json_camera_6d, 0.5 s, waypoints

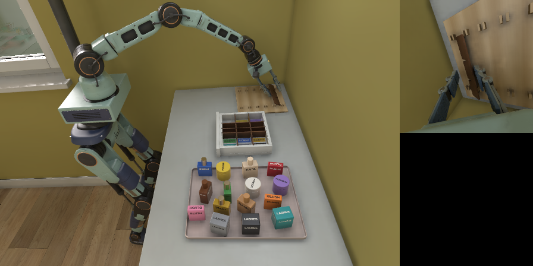R 362 -214 1307, 57 62 53, -82 42 40, 43. Base. Camera 1589, -10 -75 -65
{"arm": {"position": [0.362, -0.214, 1.307], "rotation": [-0.027, 0.661, -0.750, -0.818, 0.416, 0.396], "gripper": 0.043}, "base": [0.000, 0.000, 0.000]}

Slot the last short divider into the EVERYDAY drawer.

{"arm": {"position": [0.362, -0.215, 1.307], "rotation": [-0.026, 0.662, -0.749, -0.816, 0.419, 0.398], "gripper": 0.003}, "base": [0.000, 0.000, 0.000]}
